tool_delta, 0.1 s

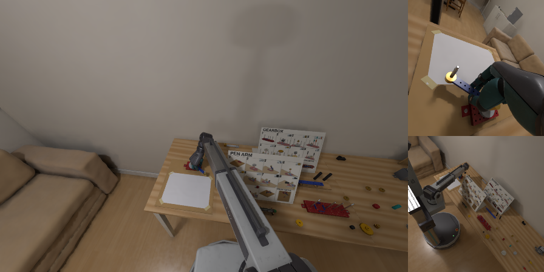R -40 819 548, 6 100 0, -68 4 -73, 12, tips 15 33 122, 24 60 122, 7 60 123, -8 29 64, -17 31 57. Base. Camera 872, 0 68 73, 100 0 0

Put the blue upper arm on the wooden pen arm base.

R498502500496500500488t501518493i499493498m499491496r499500498l501500501 B500500500
